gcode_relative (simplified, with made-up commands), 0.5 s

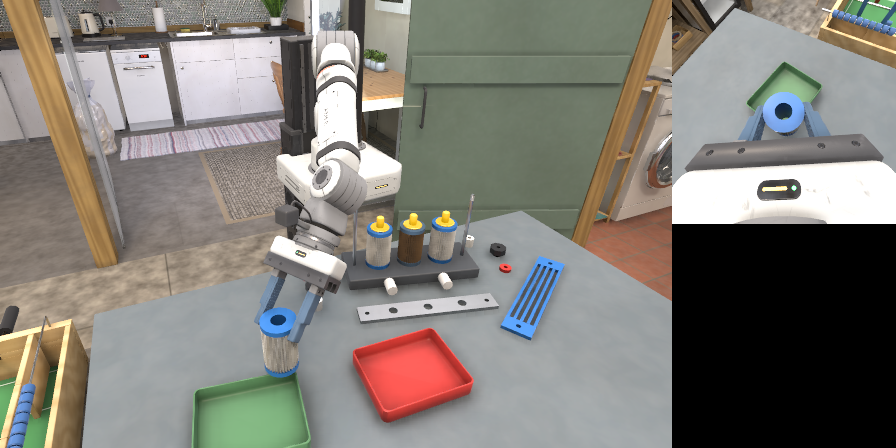R 744 -440 141, 35 -62 -70, -87 -49 0, 52. Camera 1187 -577 583, -76 40 -51, 46 89 0

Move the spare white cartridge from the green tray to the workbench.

G91 G1 X-55.5 Y95.2 Z-13.5 A-0.2 B-0.1 C-16.4 S42.5
